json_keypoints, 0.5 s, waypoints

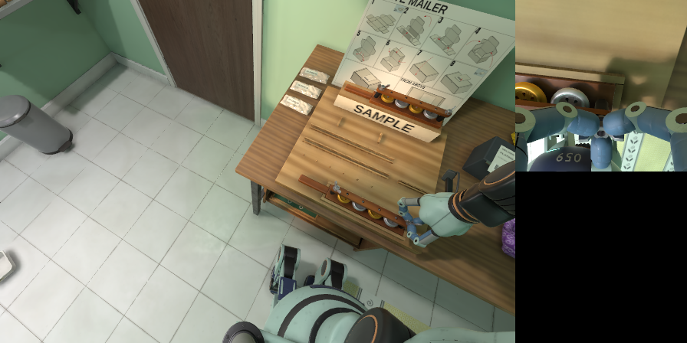R 245 -113 75, 0 2 -100, -58 -82 -1, 8, tips 0 -10 131, 9 6 132, -12 8 132. Base. Camera 37 228 615, 39 12 -91, 29 -96 0
{"arm": {"points": [245.5, -115.1, 195.0, 253.2, -101.9, 75.2, 237.2, -124.6, 74.9], "thumb": [0.0, -10.4, 131.3], "index": [9.1, 5.6, 132.1], "middle": [-12.4, 7.6, 132.0]}, "base": [0.0, 0.0, 0.000]}

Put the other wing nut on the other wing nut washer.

{"arm": {"points": [242.7, -115.2, 195.0, 253.3, -115.9, 75.0, 233.5, -113.6, 74.9], "thumb": [0.0, -6.2, 128.2], "index": [1.3, 5.1, 127.2], "middle": [-3.9, 2.9, 126.1]}, "base": [0.0, 0.0, 0.001]}
